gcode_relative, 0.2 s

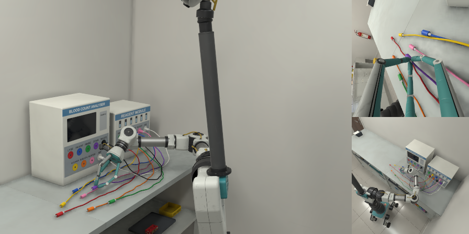R 576 -239 948, 26 74 -62, -20 -59 -79, 4, tips 0 -7 198, 8 4 199, -8 4 199. Base. Camera -2 1280 1660, 15 -96 -23, -98 -17 6

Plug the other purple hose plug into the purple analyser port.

G91 G1 X0.0 Y0.0 Z0.0 A0.0 B0.0 C0.0 S0.0
M100 (index) -1.0 0.0 0.0
